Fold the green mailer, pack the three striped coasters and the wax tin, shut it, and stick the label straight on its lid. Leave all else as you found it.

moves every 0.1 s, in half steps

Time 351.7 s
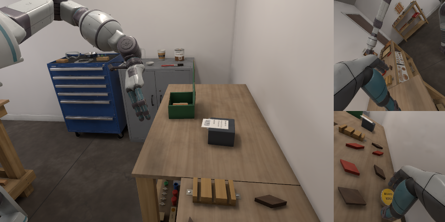C527 R566633269500600500555500583074t521511653i530605655m506605655e450542230 L470587427528595486493516598119t521514652i530370653m506370654e370490513

hold
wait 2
R500502500
R500508500e504498505
R500512500
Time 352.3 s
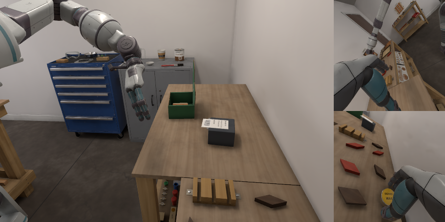C527 R566634269500600500555500583074t521511653i530605655m506605655e450542230 L469587427528595486494516598119t521514652i530370653m506370654e370490513

R500512500
R500512500
R500512500
R500512500
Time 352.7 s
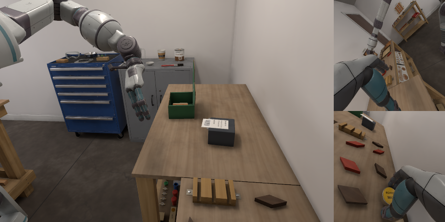C527 R566636269500600500555500583074t521511653i530605655m506605655e451543231 L469587427528595486493516598119t521514652i530370653m506370654e370490513

R500500500
hold
hold
hold
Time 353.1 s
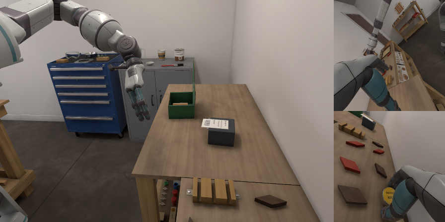C527 R566636269500600500555500583074t521511653i530605655m506605655e451543231 L469587427528595486493516598119t521514652i530370653m506370654e370490513

hold
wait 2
R500498500
R500496500t500503500i500499500m500498500
Rt500506500i500495500m500495500
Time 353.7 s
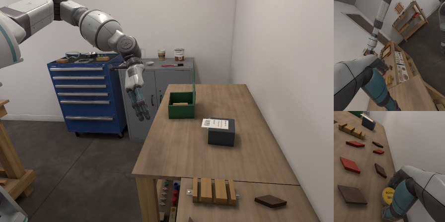C527 R566636269500600500555500583073t521511653i530605655m506605655e451543231 L469587427528595486494516598119t521514652i530370653m506370654e370490513

R500498500t500509500i500492500m500491500
Rt500511500i500489500m500489500
Rt500511500i500489500m500489500
Rt500509500i500495500m500495500
